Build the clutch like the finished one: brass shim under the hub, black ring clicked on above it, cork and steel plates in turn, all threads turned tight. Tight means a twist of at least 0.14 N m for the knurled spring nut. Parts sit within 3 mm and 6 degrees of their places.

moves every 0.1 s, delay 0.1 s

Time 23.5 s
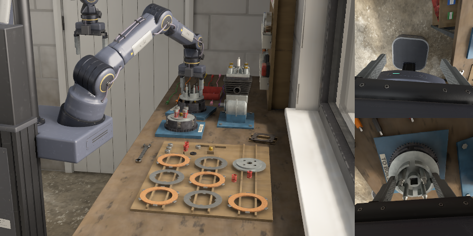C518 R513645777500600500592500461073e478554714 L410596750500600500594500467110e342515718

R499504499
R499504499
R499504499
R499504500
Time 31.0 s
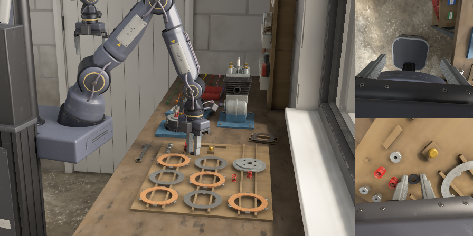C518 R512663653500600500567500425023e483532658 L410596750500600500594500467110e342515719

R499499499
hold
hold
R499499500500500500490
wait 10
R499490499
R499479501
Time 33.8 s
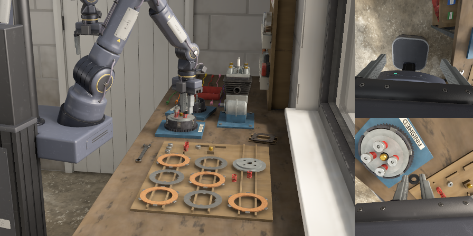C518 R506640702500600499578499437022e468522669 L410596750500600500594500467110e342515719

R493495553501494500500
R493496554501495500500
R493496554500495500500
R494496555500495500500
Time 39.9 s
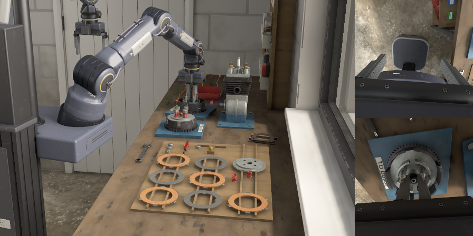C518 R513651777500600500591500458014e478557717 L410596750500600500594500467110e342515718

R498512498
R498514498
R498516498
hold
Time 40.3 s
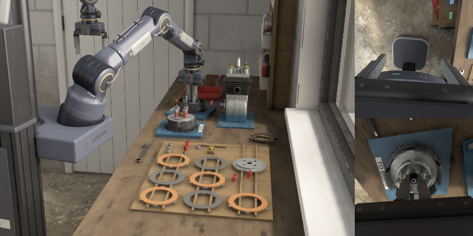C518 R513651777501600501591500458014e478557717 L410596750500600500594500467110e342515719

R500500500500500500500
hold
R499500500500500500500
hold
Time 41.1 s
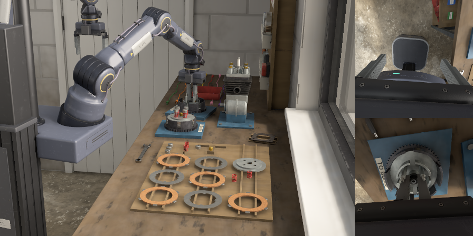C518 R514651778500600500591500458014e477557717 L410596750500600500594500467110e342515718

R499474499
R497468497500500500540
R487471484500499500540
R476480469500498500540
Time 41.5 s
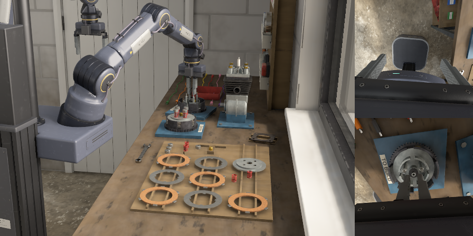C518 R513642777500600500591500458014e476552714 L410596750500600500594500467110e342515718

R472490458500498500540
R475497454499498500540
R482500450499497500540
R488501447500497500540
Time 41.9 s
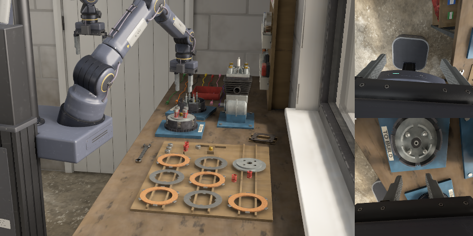C518 R503637761500600500592500461054e472537702 L410596750500600500594500467110e342515718

R493501445500497500540
R495501445500497501528
R496501445499497501500
R496501445499497500500
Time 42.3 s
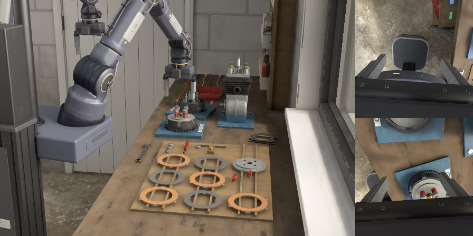C518 R500638739500600501594500465110e470527687 L410596750500600500594500467110e342515718

R496501445500497500500
R497501446500497500500
R497501445499497500500
R496501446499497500500
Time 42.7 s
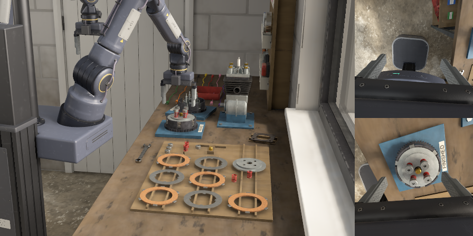C518 R499639715500600501595500470110e468522672 L410596750500600500594500467110e342515719

R496502445500497500500
R496502445500497500500
R497502446500497500500
R497503445499497500500
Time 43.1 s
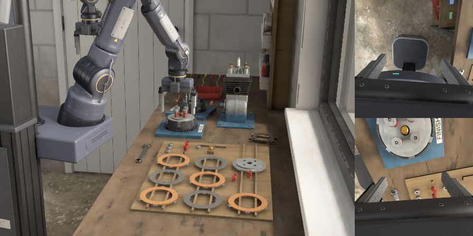C518 R498640693500600501597500474110e463519660 L410596750500600500594500467110e342515719

R496504446499497500500
R496505446500497500500
R497507447500497500500
R497508446499497500500
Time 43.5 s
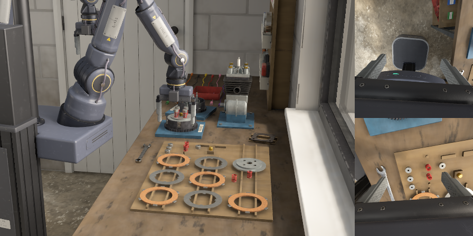C518 R497642670500600501598500478110e458517653 L410596750500600500594500467110e342515719

R497511446499497499500
R496514447500497499500
R496519451500497500500
R497523457499497500500
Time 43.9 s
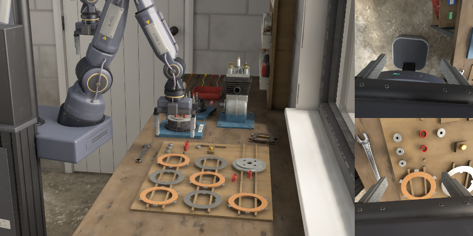C518 R496647647500600501598500482110e461518653 L410596750500600500594500467110e342515719

R498524470499497500500
R498521484
R499512494
R499504498
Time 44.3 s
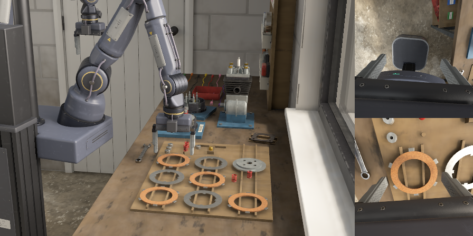C518 R495656634500600500599500485110e473525652 L411596750500600500594500467110e342515719

hold
hold
R499502500
R499506500
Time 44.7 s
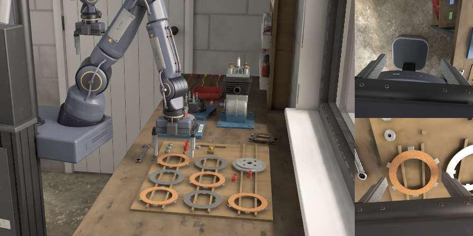C518 R495658633500600500599500485110e475526652 L410596750500600500594500467110e342515719

R499509500
R499509500
hold
R499501500
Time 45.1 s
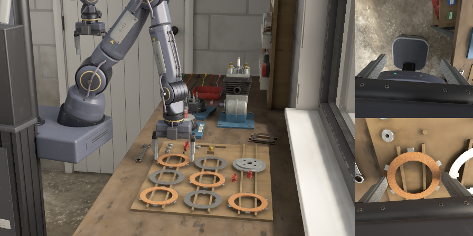C518 R495661633500600500599500485110e478528651 L411596750500600500594500467110e342515719

hold
R499500500500500500489
hold
R499499500
hold
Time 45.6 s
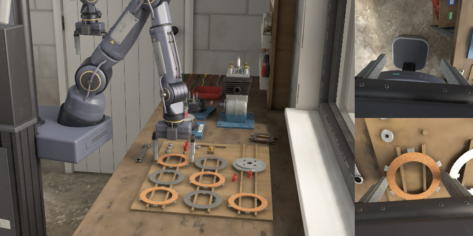C518 R495662634500600500599500485107e478529651 L410596750500600500594500467110e342515719

hold
hold
R499499499500500500490
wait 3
R499493500
R499486502
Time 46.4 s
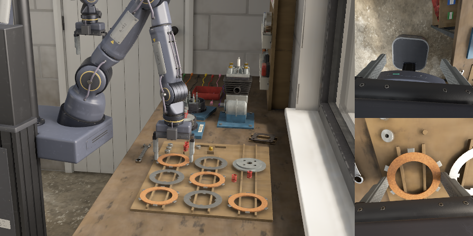C518 R495662634500600500599500485106e478528651 L410596750500600500594500467110e342515719

R500475511500501499500
R500468522
R500469535500502500500
R501476545500503501500
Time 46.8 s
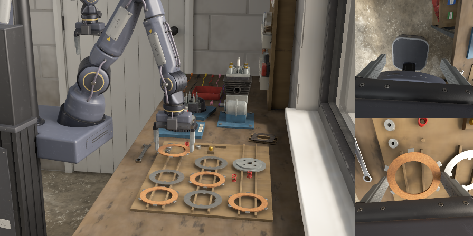C518 R496652638501600500599499484106e468522654 L410596750500600500594500467110e342515719

R502482551500503500500
R502486553501502500500
R501489553501503500500
R502490553500503500500
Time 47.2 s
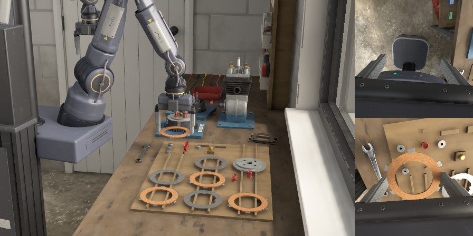C518 R496644659500600500598500481106e459517654 L410596750500600500594500467110e342515719

R502492554500503500500
R501493554501503500500
R501494554501503500500
R501495553501503500500
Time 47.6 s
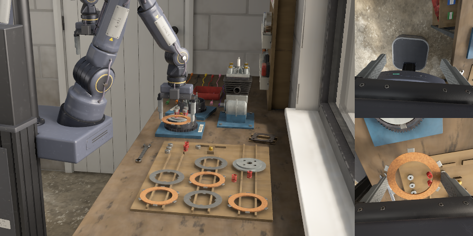C518 R497641682500600499597500477106e461518658 L411596750500600500594500467110e342515719

R502496554501503500500
R502496554501503500500
R501496552500503500500
R501496552500503500500
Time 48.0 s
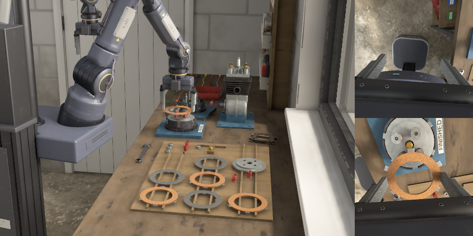C518 R499639705500600500596500473106e465520669 L411596750500600500594500467110e342515719

R501497554500503499500
R502497554501502499500
R502497553501502500500
R502497553501503500500
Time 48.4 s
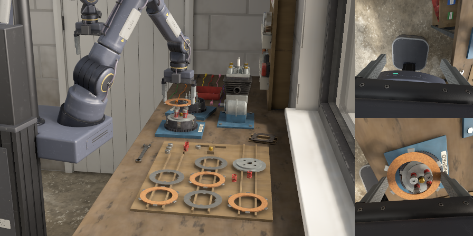C518 R499638728500600499595500469106e468524683 L410596750500600500594500467110e342515718

R502497553
R504496554500502500500
R507496552500503500500
R512497551
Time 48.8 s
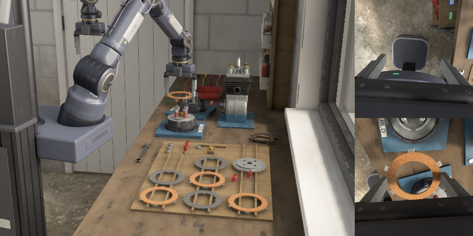C518 R501637751500600499594500466106e469532697 L410596750500600500594500467110e342515718

R520499548501502499500
R526501540501502499500
R523505529
R515508519501501500500
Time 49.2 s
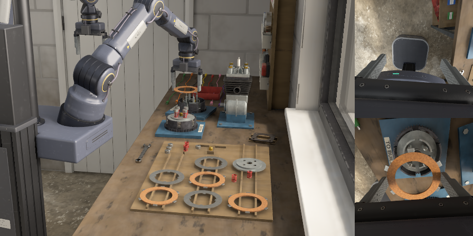C518 R509637772500600499593500463106e472545711 L410596750500600500594500467110e342515718

R507506509
R502501502
hold
hold
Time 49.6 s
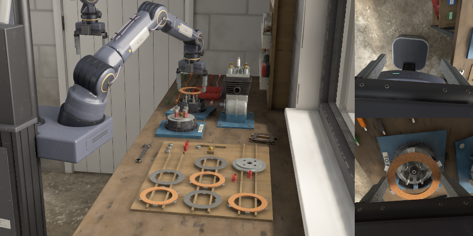C518 R513640777500600500592500462106e474552716 L410596750500600500594500467110e342515718

hold
hold
R499501500
R499504500
R499509500
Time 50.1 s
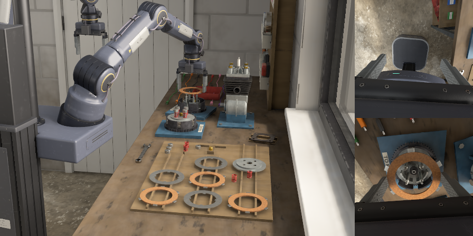C518 R513641777500600500592500462106e474552716 L410596750500600500594500467110e342515718

R499513499
R499516499
R499515499
R499513499
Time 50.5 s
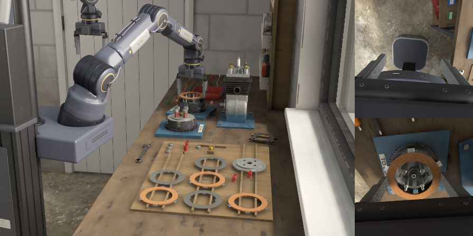C518 R513647777500600500592500462106e475554717 L410596750500600500594500467110e342515718

R498509499
R498505499
hold
hold
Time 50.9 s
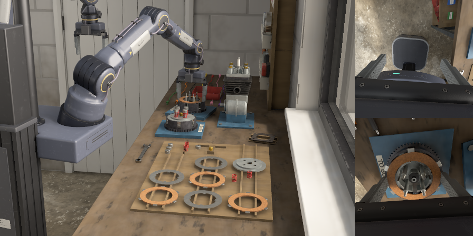C518 R513650777500600500592500462106e475556718 L410596750500600500594500467110e342515718

hold
R499498500500500500510
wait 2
R499499499
hold
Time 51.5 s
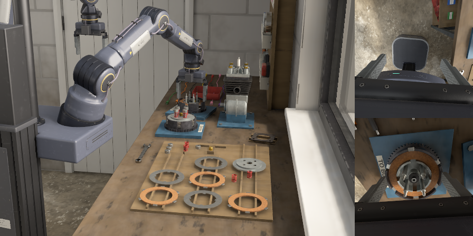C518 R513650777500600500592500462110e475556718 L410596750500600500594500467110e342515718

hold
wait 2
R499492500
R499484500
R499476499
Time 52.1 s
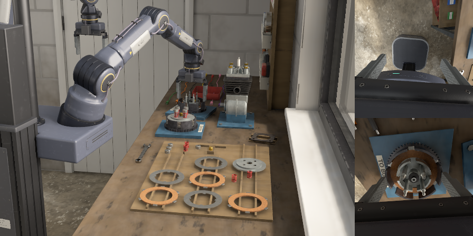C518 R513649777500600500592500462110e475556718 L410596750500600500594500467110e342515718

R497472495
R491474480500502499500
R483481462500503500500
R478489451500503500500
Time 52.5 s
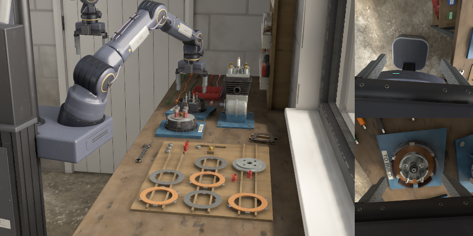C518 R512639774500600500592500461110e473548713 L410596750500600500594500467110e342515718

R478496449500503500500
R482500446499503500500 L499500500
R489501446499503500500
R496501444500504500500
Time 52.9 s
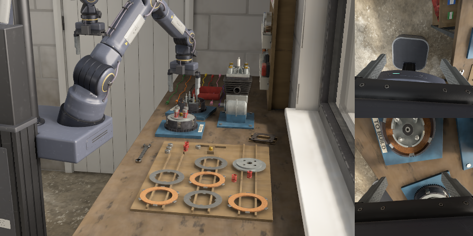C518 R504637753501600500590500457110e469533698 L410596750500600500594500467110e342515718

R503501444500504500500
R507501444500504501500
R509501445499504501500
R510501445499504500500
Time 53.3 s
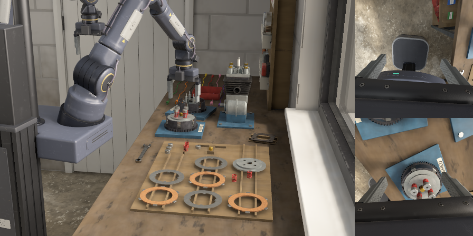C518 R505638730500600501588500452110e469526684 L410596750500600500594500467110e342515719

R510501446500504500500
R510501445500504500500
R510501445500504500500
R510501445499504500500
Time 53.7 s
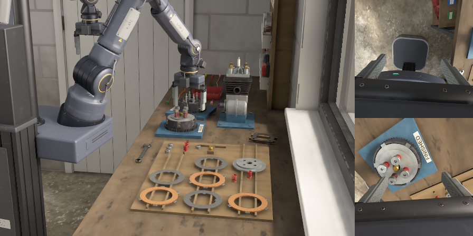C518 R510639706500600501585500447110e468522672 L410596750500600500594500467110e342515719

R510501446499504500500
R511502445500505500500
R511503445500505500500
R510504445500504499500
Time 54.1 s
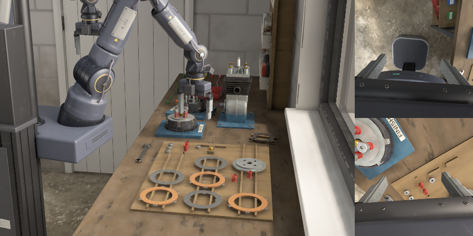C518 R514640683500600500581500441110e468521664 L410596750500600500594500467110e342515719

R510505445499504499500
R510507445499504500500
R511508447500503500500
R510510447500503500500
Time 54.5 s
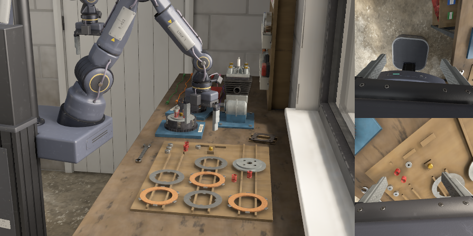C518 R519642660500600500577500436110e470522660 L410596750500600500594500467110e342515719

R509513448500503500500
R509518450500503499500
R509523455500503499500
R505524469499503500500
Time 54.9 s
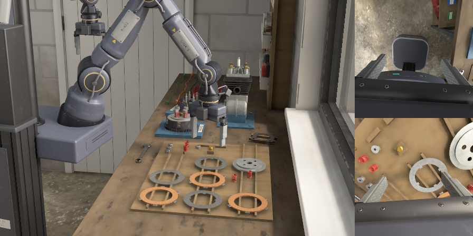C518 R524648638500600501574500433110e479528656 L410596750500600500594500467110e342515719

R503523483
R501513494
hold
hold
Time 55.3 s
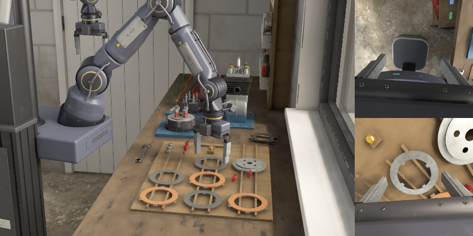C518 R526658629500600500573500431110e487536653 L411596750500600500594500467110e342515719

R498499500
hold
R499503499
R499507499
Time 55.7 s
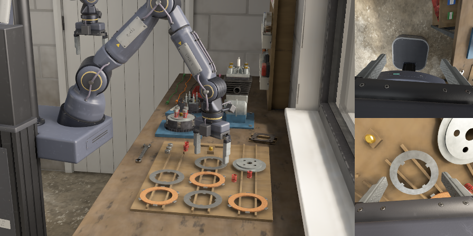C518 R526658629500600500573500431110e487536653 L410596750500600500594500467110e342515719

R499509500
R499508500
R499505499
hold
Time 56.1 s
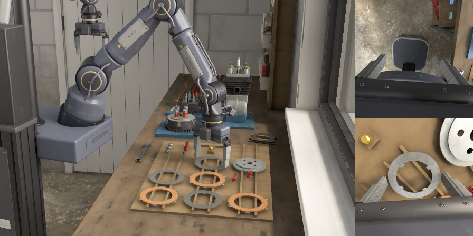C518 R526661629500600500572500431110e489538653 L410596750500600500594500467110e342515719

R499499500
R499499500500500500489
hold
hold
hold
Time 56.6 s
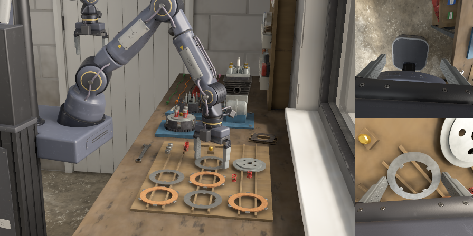C518 R526662629500600500573500431110e489538653 L410596750500600500594500467110e342515719

hold
hold
hold
R499499500500500499490
hold
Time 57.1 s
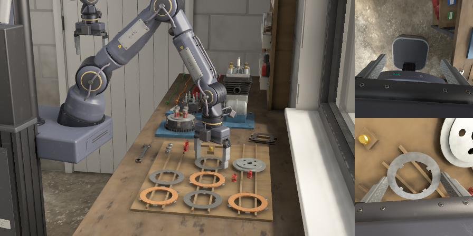C518 R526662629500600500573500431106e489538653 L410596750500600500594500467110e342515719

hold
R499490499
R499480501
R496470512500501500500
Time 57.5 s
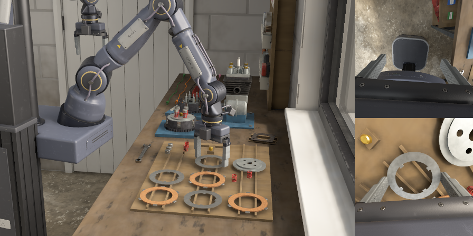C518 R526659629500600500572499431106e488537653 L411596750500600500594500467110e342515719

R494465525500502500500
R491468538500503500500
R489475547
R488483551501502501500
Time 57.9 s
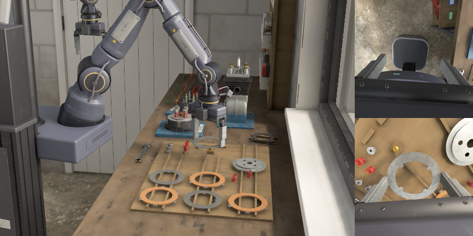C518 R523646641501600499570499429106e478528657 L410596750500600500594500467110e342515719

R488487553501503500500
R488490553500503500500
R488491553500503500500
R488493554501503500500
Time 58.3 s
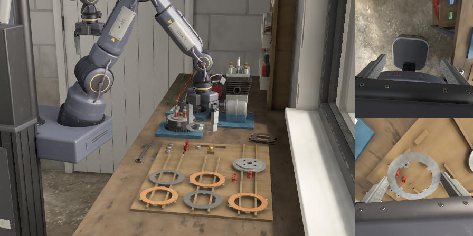C518 R519641664500600499568499427106e470522661 L410596750500600500594500467110e342515719

R487494554501503500500
R487495555500504500500
R487495555500504500500
R487496555501503500500
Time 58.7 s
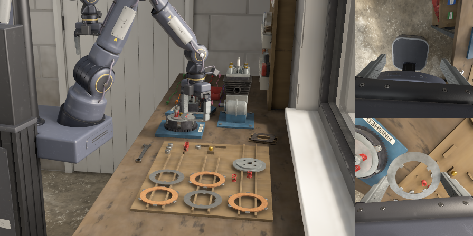C518 R514639687500600499564499423106e467521665 L411596750500600500594500467110e342515719

R487496554501503500500
R488497553500503500500
R487497554500503500500
R487497554501503500500
